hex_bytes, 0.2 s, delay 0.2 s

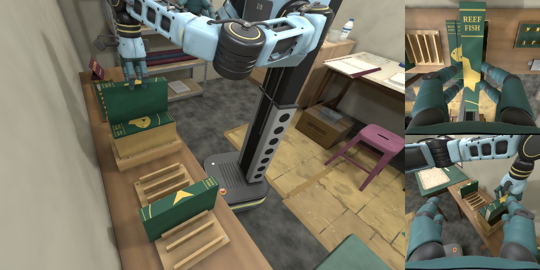R -24 134 680, -7 43 -90, -100 -1 7, 112, tips 19 -66 131, 19 66 131, -19 66 131, -19 -66 131. L -192 283 536, -5 100 -4, -50 1 87, 23, tips 19 19 130, 19 -21 131, -19 -21 131, -19 19 130. Base. Camera 556, 4 68 74, 100 -6 0

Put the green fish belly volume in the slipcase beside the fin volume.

7FE8057FF80080080000080080080080080080080080080080080080081E8019698187C7802ECD800800800800800800800800800800800800800800800
